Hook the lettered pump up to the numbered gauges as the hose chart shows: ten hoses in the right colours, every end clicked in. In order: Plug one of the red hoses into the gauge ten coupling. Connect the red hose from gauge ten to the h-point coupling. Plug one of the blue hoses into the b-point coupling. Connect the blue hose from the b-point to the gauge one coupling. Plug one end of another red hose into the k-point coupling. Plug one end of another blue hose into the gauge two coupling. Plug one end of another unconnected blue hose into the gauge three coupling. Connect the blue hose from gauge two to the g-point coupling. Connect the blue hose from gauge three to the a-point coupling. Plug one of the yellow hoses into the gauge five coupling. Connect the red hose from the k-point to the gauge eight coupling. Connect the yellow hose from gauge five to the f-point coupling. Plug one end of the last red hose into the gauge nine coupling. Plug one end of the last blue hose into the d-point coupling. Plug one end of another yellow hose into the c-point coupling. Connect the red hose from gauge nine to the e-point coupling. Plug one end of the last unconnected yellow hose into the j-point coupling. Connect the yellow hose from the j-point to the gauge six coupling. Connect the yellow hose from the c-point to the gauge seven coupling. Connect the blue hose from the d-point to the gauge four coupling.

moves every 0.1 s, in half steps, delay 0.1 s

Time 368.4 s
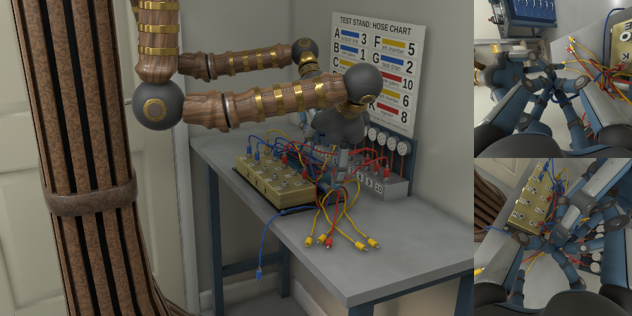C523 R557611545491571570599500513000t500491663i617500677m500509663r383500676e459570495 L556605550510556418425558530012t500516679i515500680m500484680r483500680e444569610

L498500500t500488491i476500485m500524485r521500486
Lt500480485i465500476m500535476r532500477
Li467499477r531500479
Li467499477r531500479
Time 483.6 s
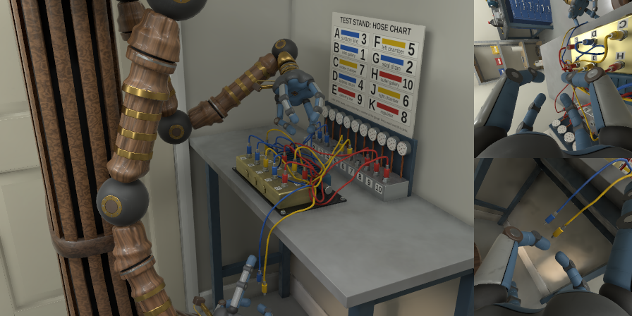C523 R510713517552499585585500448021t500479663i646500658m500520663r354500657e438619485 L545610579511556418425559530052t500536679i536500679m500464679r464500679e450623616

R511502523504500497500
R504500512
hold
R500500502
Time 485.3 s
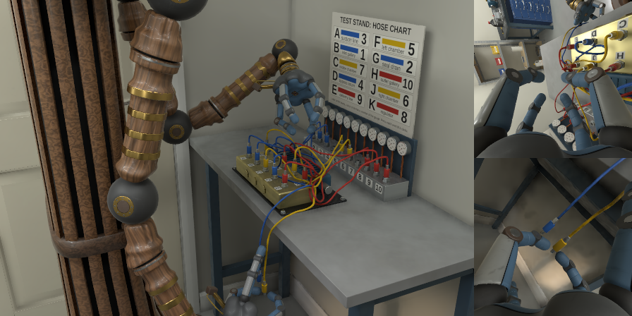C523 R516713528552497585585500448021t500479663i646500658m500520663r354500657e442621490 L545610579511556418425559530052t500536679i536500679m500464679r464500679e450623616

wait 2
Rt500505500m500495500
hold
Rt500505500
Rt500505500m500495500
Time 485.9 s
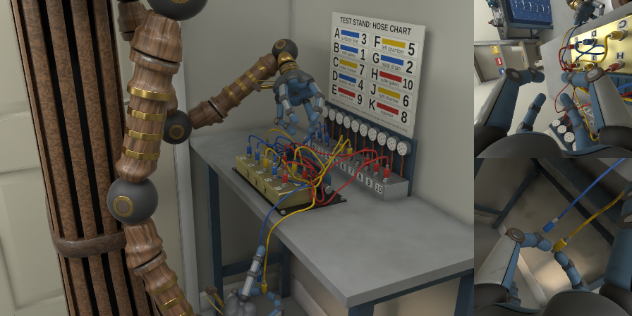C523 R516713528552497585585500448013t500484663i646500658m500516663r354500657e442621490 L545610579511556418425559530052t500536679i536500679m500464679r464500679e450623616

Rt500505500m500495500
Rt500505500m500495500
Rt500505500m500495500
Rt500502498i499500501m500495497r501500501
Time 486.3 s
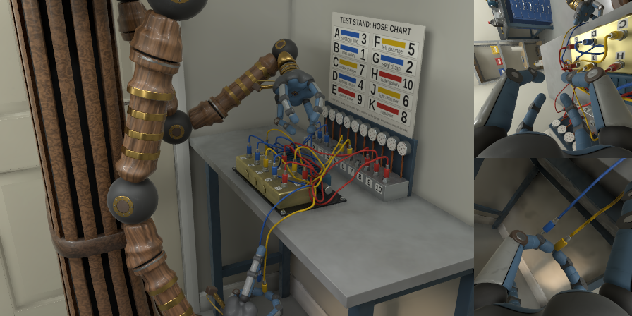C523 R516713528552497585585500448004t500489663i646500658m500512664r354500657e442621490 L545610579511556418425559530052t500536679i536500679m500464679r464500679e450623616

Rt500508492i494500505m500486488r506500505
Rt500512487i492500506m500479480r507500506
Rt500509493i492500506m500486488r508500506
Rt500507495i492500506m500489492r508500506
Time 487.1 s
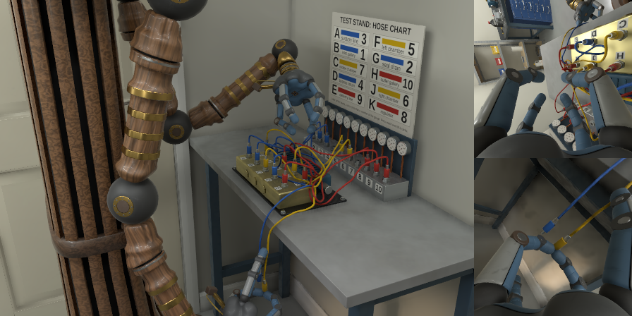C523 R516713528552497585585500448000t500491661i631500669m500509661r369500669e442621490 L545610579511556418425559530052t500536679i536500679m500464679r464500679e450623616

R490492483i492500505r508500505
R482486472i491500505r509500505
R480484470i491500504r508500504
R482488474i492500504
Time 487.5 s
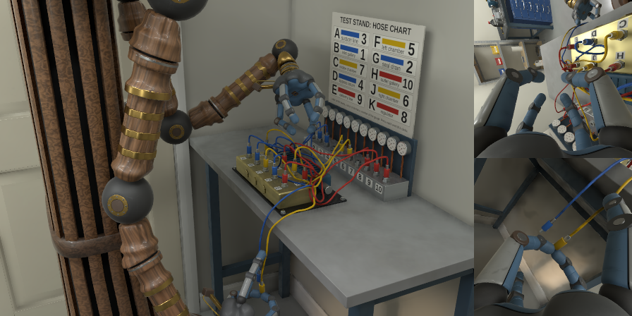C523 R514711524552497585585500448000t500491661i622500674m500509661r379500675e440620489 L545610579511556418425559530052t500536679i536500679m500464679r464500679e450623616

R490492485r505500502
hold
hold
hold
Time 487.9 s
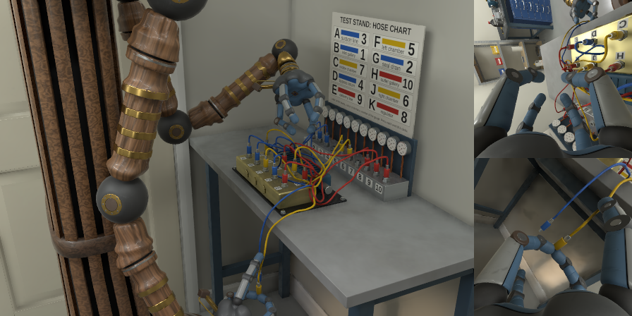C523 R512710521552497585585500448000t500491661i616500677m500509661r384500677e437619488 L545610579511556418425559530052t500536679i536500679m500464679r464500679e450623616

hold
R498494500e501494494 L498492500
R498484500e501484494 L498482500e502484502
R498474500e502474498 L498472500e500474502
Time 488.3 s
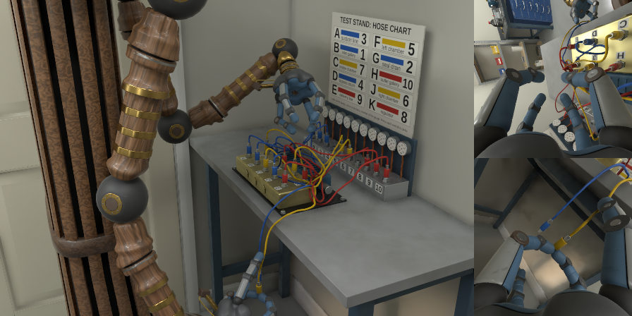C523 R512709521552496585585500448000t500491661i616500677m500509661r384500677e437619487 L545609579511556418425559530052t500536679i536500679m500464679r464500679e450622616

R500464500e500466500 L498464500e500464500
R500454500e496458501 L498456500e502460500
R498448500e488454502 L496448499e506458501
R498450500e490456501 L496450501e504458501
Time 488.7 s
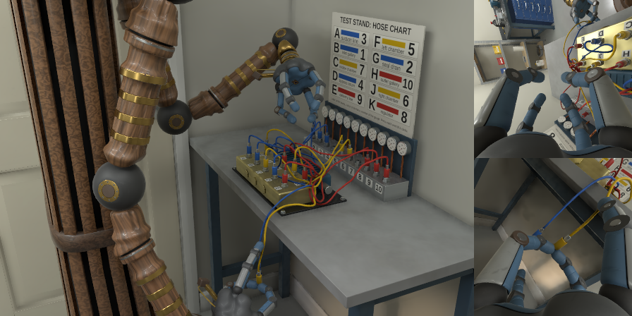C523 R512700521552497585585500448000t500491661i616500677m500509661r385500677e436611487 L545600579511556418425559530052t500536679i536500679m500464679r464500679e450615616

R498456500e500460500 L498458500e502458500
R498456498e500460500 L498458500e502458500
R500460498e502460500 L498460500e500460500
R498460500e502462500 L498458500e502460502
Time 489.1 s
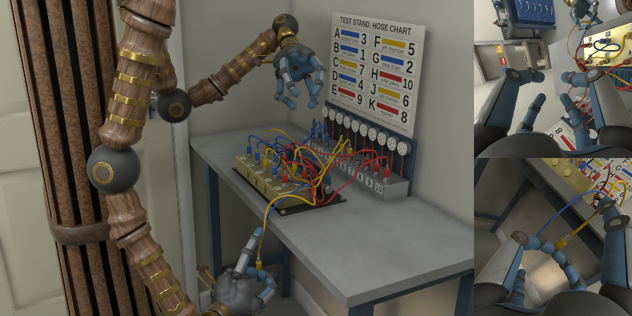C523 R512690521552497585585500448000t500490661i616500677m500509661r385500677e435601487 L545590579511556418425559530052t500536679i536500679m500464679r464500679e451605616

R498458500e500460500 L498456500e502460502
R498460500e502460500 L496460501e500460500
R498460500e502460500 L496460501e500460500
R498460500e502460500 L498460500e500460500
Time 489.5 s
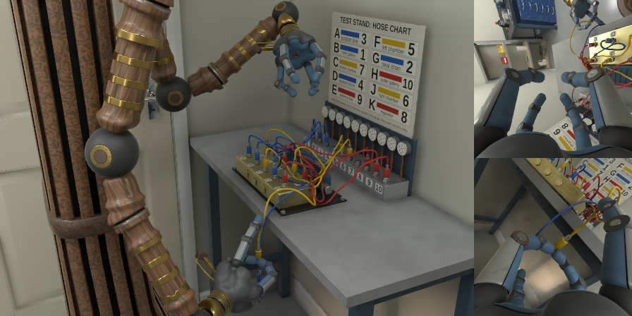C523 R512681521552497585585500448000t500490661i616500677m500509661r385500677e435592487 L545581579511556418425559530052t500536679i536500679m500464679r464500679e451596616

R498460500e502460500 L498460500e502460500
R500458500e500460500 L498458498e502460500
R498458500e500460500 L498458500e502460500
R498460500e502460500 L496460501e500460500
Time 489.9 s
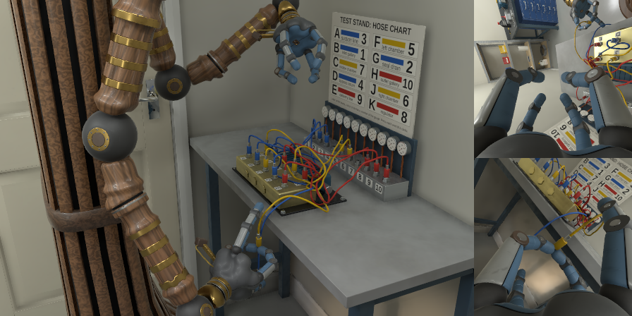C523 R512672521552497585585500448000t500490661i616500677m500509661r385500677e435583487 L545572579511556418425559530052t500536679i536500679m500464679r464500679e451587616

R498460500e502460500 L496460501e500460500
R498458500e502460502 L498458500e500460500
R498458500e502460502 L498458500e500458502
R498458500e502460500 L496458501e500458500
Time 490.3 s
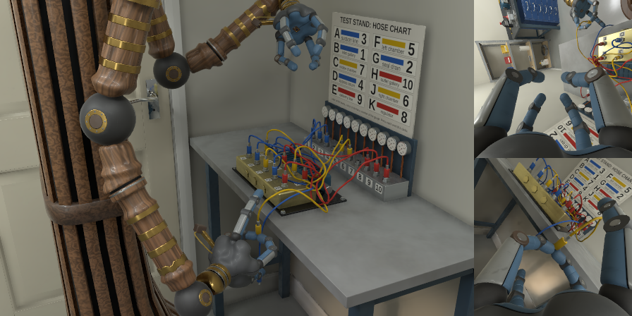C523 R512663521552497585585500448000t500490661i616500677m500509661r385500677e435574487 L545563579511556418425559530052t500536679i536500679m500464679r464500679e451578616

R498462500e506460499 L496462501e500460500
R498470500e514464498 L498468498e496460499
R498478500e516474498 L498478500e496470499
Re508488499
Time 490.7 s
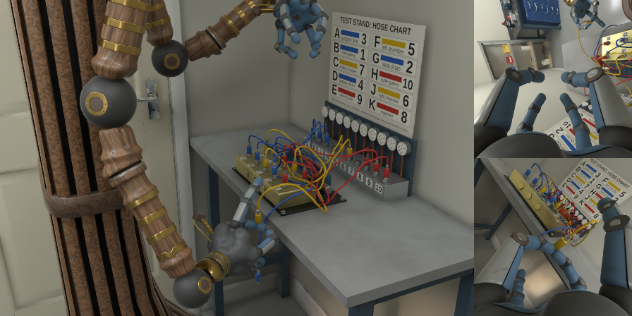C523 R512656521552497585585500447000t500490661i616500677m500509661r385500677e436566487 L545555579511556418425559530052t500536679i536500679m500464679r464500679e450569616

hold
hold
R498496500
hold
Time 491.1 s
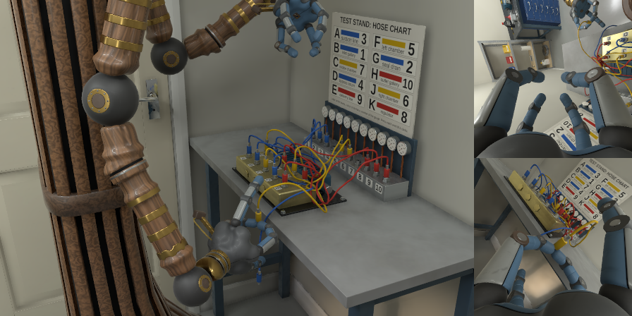C523 R512655521552497585585500448000t500490661i616500677m500509661r385500677e438564487 L545555579511556418425559530052t500536679i536500679m500464679r464500679e450568616

hold
R500484498496496501500 L490512497
R504462499490492501500 L479534493
R504444499484488502500 L468550488
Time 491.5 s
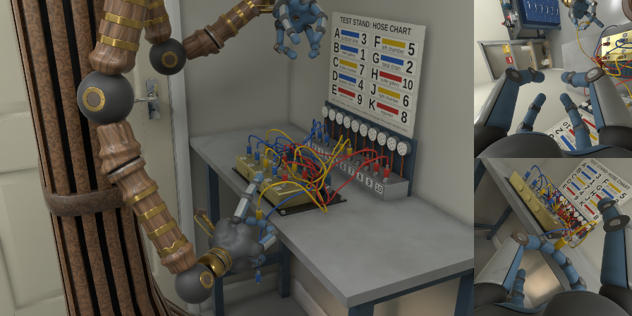C523 R513653521551499586586499449000t500490661i616500677m500509661r385500677e435563487 L544557579511556418425559530052t500536679i536500679m500464679r464500679e449568616

R504430499482486502500t500509494m500487490 L464558485
R506422499480484505500t500511492m500484487 L466560484
R510416499478484505500t500513490m500481484 L476554483
R512412500478482503500t500514488m500478480 L487542480
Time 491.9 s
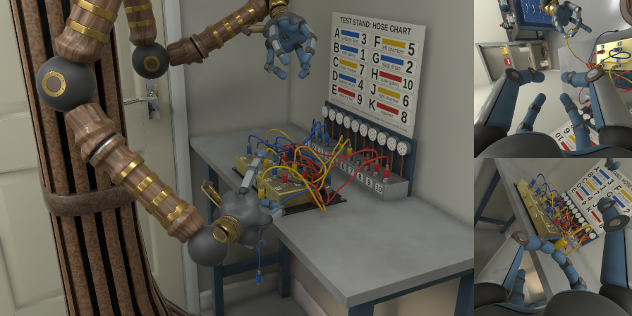C523 R514638521540515591592496461000t500491662i616500677m500510662r385500677e419555483 L537570576511555417425559530052t500536679i536500679m500464679r464500679e437570613

R516412502478480503500t500516486m500475477e462466455 L494528483
R521420505476480503500t500517484m500474474e479474450 L496516488
R526434511476480503500 L499508492
R531450518476480503500 L499506494
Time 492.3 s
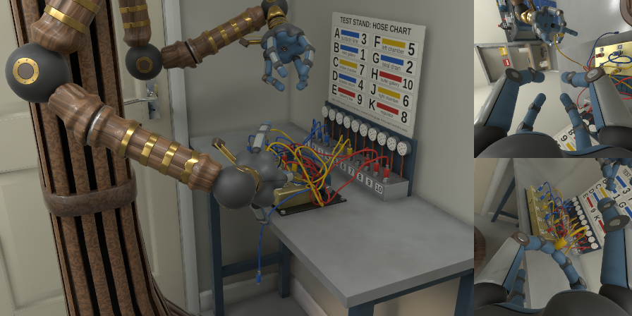C523 R518620522525534591597493476000t500491662i616500677m500510662r385500677e410548474 L536576572511555417425559530052t500536679i536500679m500464679r464500679e432570612

R538464525476480503500 L499504496
R544474528476480503500 L499504496
R549484532476480503500 L499504494
R551490534476480505500 L497504494
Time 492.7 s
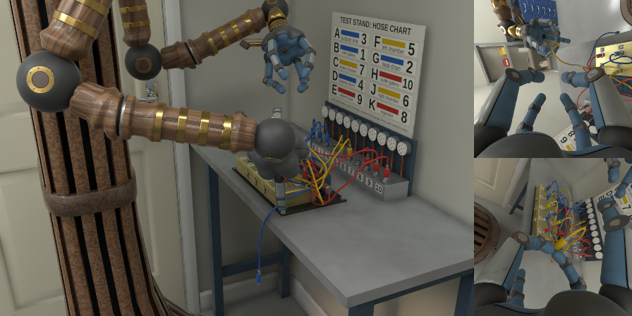C523 R526614527509551585600494493000t500491662i616500677m500510662r385500677e417550466 L537578571511556418425559530052t500536679i536500679m500464679r464500679e432570612

R551494536474480505500 L497504494
R547494536474482503500 L497504494
R540488539478484503500 L497504496
R529482536482488502500 L497506496
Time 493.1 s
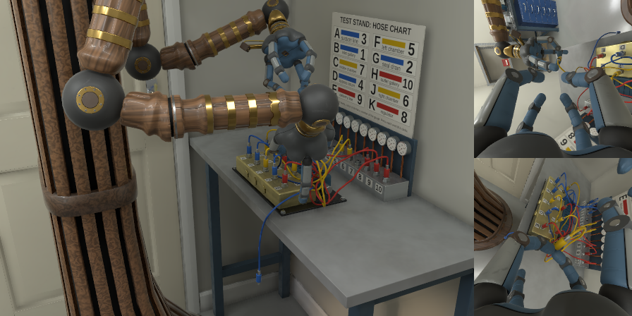C523 R538613534495566575600498508000t500491662i616500677m500510662r385500677e436559465 L537579569511556418425559530052t500536679i536500679m500464679r464500679e431570612

R512476533490492501500t500515486i499500500m500476477 L497508492
R499476524t500513489i498500501m500479481r501500501 L498512486
R494486513t500509492i495500502m500484486r505500502 L499522474
Rt500507494i497500501m500487490r504500501 L501536464
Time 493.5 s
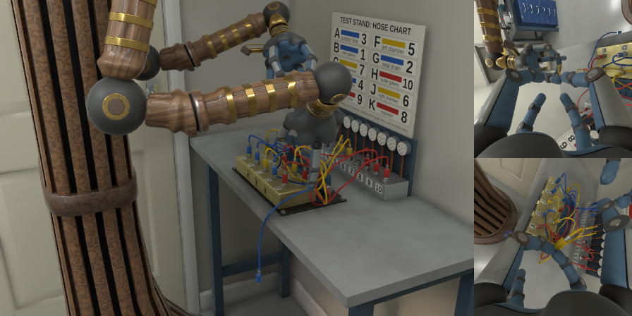C523 R540609540491571570599500513000t500491662i614500677m500509662r385500677e445562468 L537582567511556418425559530052t500536679i536500679m500464679r464500679e430570611

R498498500i499500500r501500500 L504546455
Ri502500499r498500499 L504548453
L503540461
L501528474
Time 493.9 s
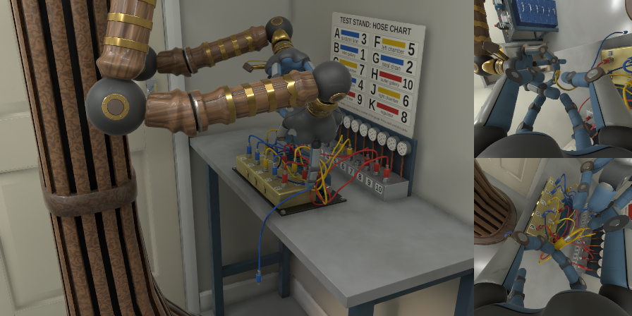C523 R540609540491571570599500513000t500491662i613500678m500509662r387500678e445563468 L538592557510555417425559530052t500536679i536500679m500464679r464500679e429570610

Ri502500499r498500499 L498514484
L497504492
L498502498
hold
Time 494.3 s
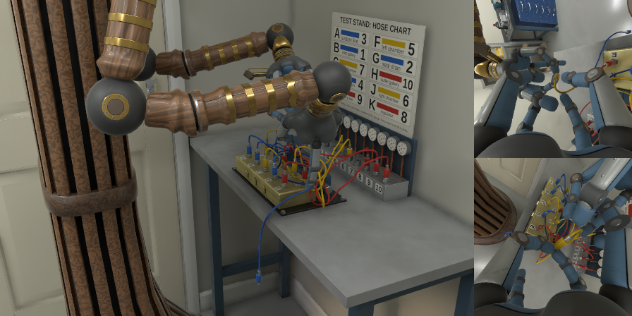C523 R540609540491570570599500513000t500491662i615500677m500509662r385500677e445562468 L539595553511556418425559530052t500536679i536500679m500464679r464500679e428570610

hold
L498512488i499500500m500501500r501500500
L501526474t500496500i495500500m500505500r505500500
L500528470r505500500
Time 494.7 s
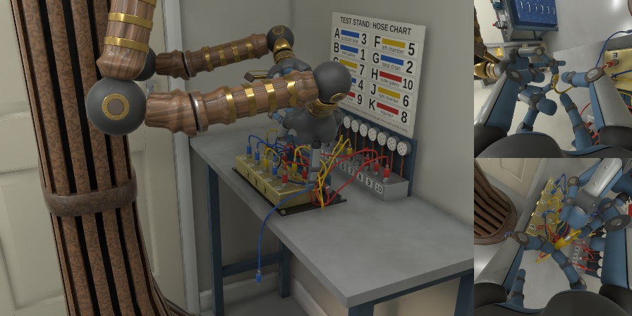C523 R540609540491570570599500513000t500491662i615500677m500509662r385500677e445563468 L539597552511556418425559530052t500536679i536500679m500465679r465500679e428570610

L498524472t500495500i495500500m500505500r505500500
L499520480t500496500i495500500m500505500r505500500
L498514488t500496500i495500500m500505500r505500500
L497506494t500496500i495500500m500505500r505500500
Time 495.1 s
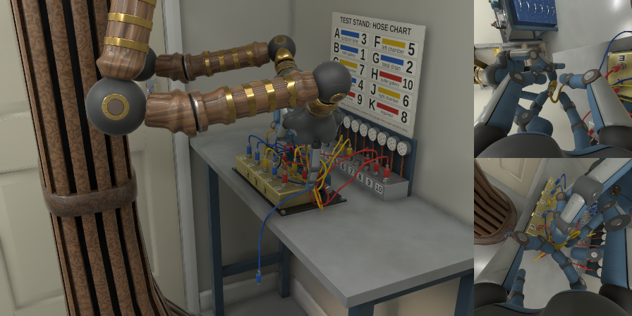C523 R540609540491570570599500513000t500491662i615500677m500509662r385500677e445562468 L540602546511556418425559530040t500530679i530500679m500470679r471500679e428570610

Lt500496500i495500500m500505500r505500500
Lt500496500i495500500m500505500r505500500
Lt500495500i495500500m500505500r505500500
Lt500495500i494500500m500505500r505500500
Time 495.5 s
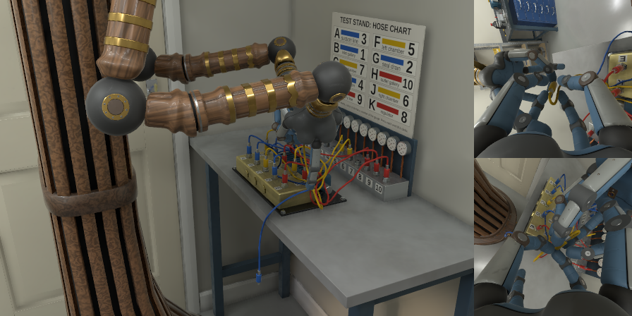C523 R540609540491570570599500513000t500491662i615500677m500509662r385500677e445562468 L540603546511556418425559530029t500525679i524500679m500476679r476500679e428570610

Lt500495500i494500500m500505500r506500500
Lt500495500i494500500m500506500r506500500
Lt500495500i494500499m500506499r506500499
Lt500495500i494500499m500506499r507500499
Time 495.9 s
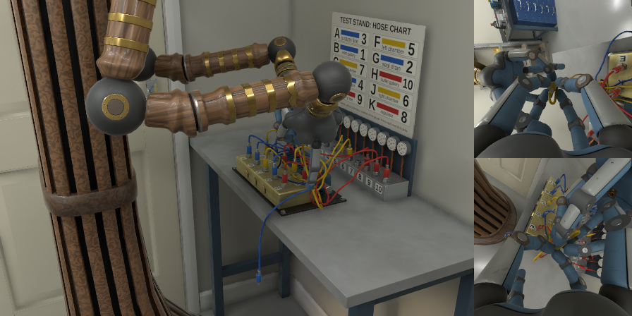C523 R540609540491570570599500513000t500491662i615500677m500509662r385500677e445562468 L540603546511556418425559530017t500519679i518500680m500482679r481500680e428570610

Lt500495500i499500499m500503500r508500499
Lt500495500m500501500r503500499
Rt500509492m500485487r499500500 Lt500494497i488500495m500510495r512499494
Rt500511490m500482484 Lt500483489i470500483m499528483r529499482
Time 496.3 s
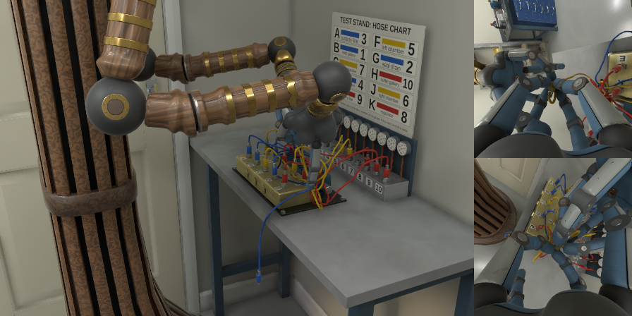C523 R540609540491570570599500513000t500491662i615500677m500509662r385500677e445562468 L540603546511556418425559530012t500515680i518500680m501483680r483501681e428570610

Rt500510491m500483485r501500501 L498498500500500500500t500474481i459501470m499540470r541499469
Rt500507494i499500501m500488490r502500501 L498498500t500479486i466501477m500534477r534498477
Lm501533477
Rr501500500
